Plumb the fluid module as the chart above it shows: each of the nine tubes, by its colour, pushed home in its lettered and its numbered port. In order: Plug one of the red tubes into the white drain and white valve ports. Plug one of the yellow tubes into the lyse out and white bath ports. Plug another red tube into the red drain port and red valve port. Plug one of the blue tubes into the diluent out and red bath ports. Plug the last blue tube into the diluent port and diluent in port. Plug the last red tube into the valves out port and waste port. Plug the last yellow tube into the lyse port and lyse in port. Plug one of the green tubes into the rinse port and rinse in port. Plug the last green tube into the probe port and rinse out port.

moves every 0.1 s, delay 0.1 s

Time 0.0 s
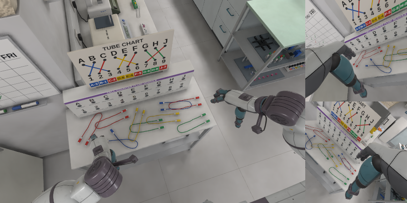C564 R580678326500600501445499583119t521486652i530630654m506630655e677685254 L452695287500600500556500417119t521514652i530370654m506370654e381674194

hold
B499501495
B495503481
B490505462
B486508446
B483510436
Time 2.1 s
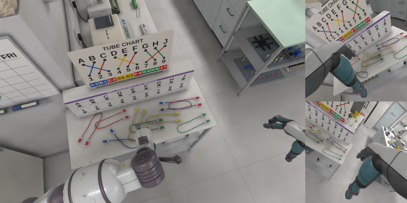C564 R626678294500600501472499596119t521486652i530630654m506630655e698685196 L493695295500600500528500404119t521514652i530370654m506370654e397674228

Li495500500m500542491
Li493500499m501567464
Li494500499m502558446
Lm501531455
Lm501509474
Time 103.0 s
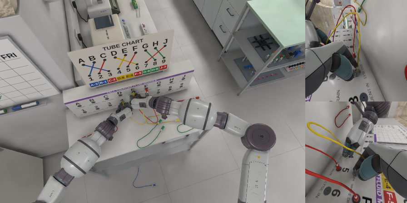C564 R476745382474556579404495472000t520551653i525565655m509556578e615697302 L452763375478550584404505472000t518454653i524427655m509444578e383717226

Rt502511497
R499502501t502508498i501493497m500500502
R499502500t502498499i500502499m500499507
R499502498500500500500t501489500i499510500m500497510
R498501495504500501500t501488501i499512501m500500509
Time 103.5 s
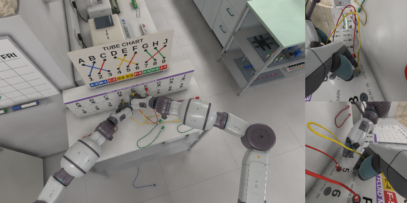C564 R476745382474556579404495472000t520551653i525566654m509555581e615697302 L452763375478550584404505472000t517454652i524427655m509444578e383717226

R497500491507500503500t500490501i498512501m499501510
R497498487510500503500i498509500m499501509
R497495487510500504500
R498493491509500503500m500500504
R499493497507500503500m500500501
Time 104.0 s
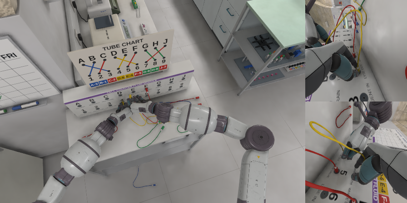C564 R475743377472543586404495472009t521538653i523582655m508555596e621711303 L452763375478550584404505472000t516453652i524428655m509444578e383717227

R499493500507500502500i500499500
R499495500506500502500i500498500
R500496500i500497500m500499499e501505500
Rm500499499e500500500
Ri500497500m500500499
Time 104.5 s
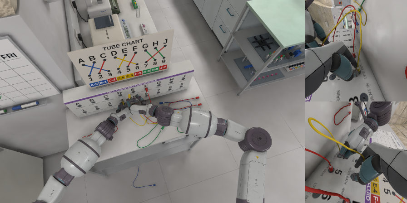C564 R474740377471535589404495471009t521538653i523581655m508554596e622716303 L452763375478550584404505472000t516453652i524428655m509444578e383717226

R499502500500500500500i500497500m500500499
Rm500500498
Ri500497500m500501498
hold
hold
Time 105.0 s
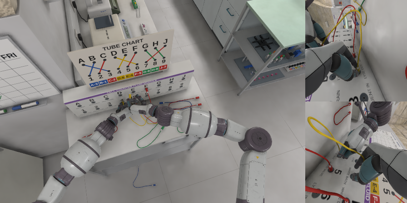C564 R474740377471534589404495471008t521538653i523578655m509554593e622716303 L452763375478550584404505472000t516453652i524428655m509444578e383717227

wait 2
Lt503491498i502511497
L499501501t502496499i501505498
Lt500501500i499500500
L499499499i500499500
Ri500499499 L498490494t500501500i500499500
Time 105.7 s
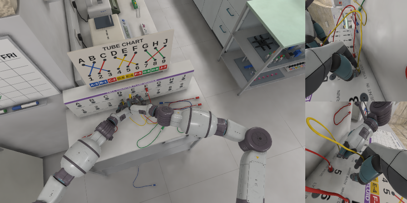C564 R474740377471534589404495471008t521538653i523578655m509554592e622716303 L452763375478550584404505472000t516454652i524427655m509444578e383717226

L495481488t500501500
Rm500501501 L485478484t500502500i500499500
L476482481t502506500i499496500m500500502
R500499498500501500500 L469486480t504506501m500501509
R498499497e500501500 L470488478t504505501m500501506e487481471
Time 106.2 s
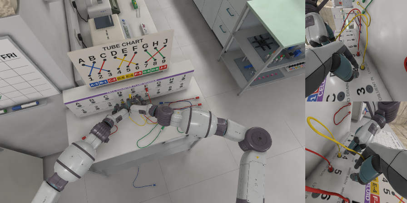C564 R474740377471534589404495471008t521538653i524577654m509555593e622716303 L447755369478549584404505472001t516456652i524425655m509444579e379712219

R498498495500502500500i499500500e498502501 L471487477t503503501m500503506e486485470
R498497494 L472485477m500502505
R498498493500502500500m499500501 L472486476
R497497494500502500500 L472486476t501500500
R496498493500502500500 L473486476t501500500m500499502
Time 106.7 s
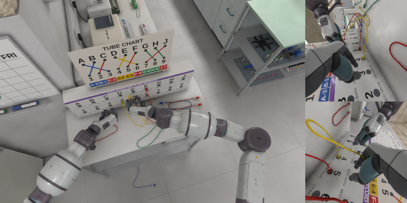C564 R474739374474535590404495474008t521538653i523578655m508555593e621717303 L430748356478550584404505472006t520462653i524422655m509447589e371707200

R495498493500503500500 L472487476499500500500m500499502e489506468
R489501490500504500500m500499500 L472488476e490505468
R482505486499505500500i500500501 L472489475m500499502e491508469
R475509482498505500500m501499500 L472491475e492507468
R473509482498506499500 L471493475
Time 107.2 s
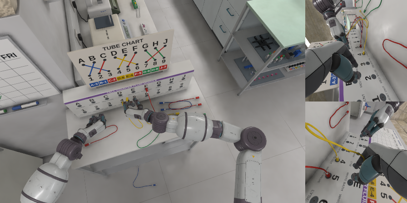C564 R468739369480536591402494480008t521538653i523578655m508554593e614721305 L416741343478550584404505472007t521462653i524422655m509446592e366711184

R472510482498506499500 L472491475
R473510482498506500500m500501500e467508506 L473492474
R474514482498506500500i499499499e467509505 L474491476
R475518484497507500500e466511504 L477492479
R477526487496507500500 L484495486
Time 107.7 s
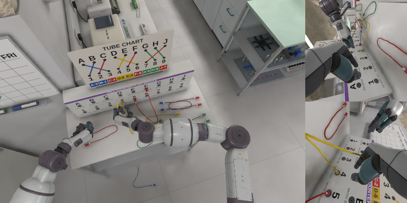C564 R455746360490539591401495491008t521538653i523578655m509554593e597726308 L402737331478550584404505472007t521462653i524422655m509446593e363715169

R480530491495506500500i500500499 L490498492
R483535492495505499500 L494499495
R484534493495506500500e475518499 L494498495
R484533492493505500500e476515499 L494498494
R485528494490504500500e480510499 L494498495
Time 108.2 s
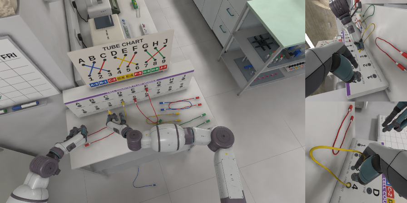C564 R446762355500548588400495502008t521538653i524578654m509554593e584735308 L398736326478550584404505472007t521462653i524422655m509446593e363716165

R491520498486501499500i499500501
R496509501483498500500 L499499500
R501503503481497500500m499500499
R502504504480497500500
R500504504480496500500
